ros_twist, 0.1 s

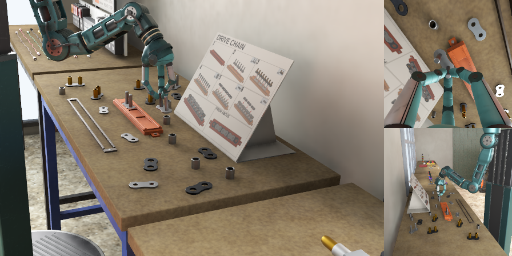R 216 -399 112, 2 -10 -100, -2 100 -10, 5, tips 0 -11 152, 10 6 152, -8 5 151. Base. Camera -909 -1297 551, 77 53 -35, 58 -81 4

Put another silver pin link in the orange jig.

twist: {linear: {x: 0.012, y: 0.232, z: -0.006}, angular: {x: -0.10, y: -0.07, z: -0.21}}
gripper: {position: 0.008}
thumb: {thumb_x: 0.000, thumb_y: 0.000, thumb_z: 0.000}
index: {index_x: 0.000, index_y: 0.000, index_z: 0.000}
middle: {middle_x: 0.000, middle_y: 0.000, middle_z: 0.000}
cmd_vel: {linear: {x: 0.000, y: 0.000}, angular: {z: 0.00}}
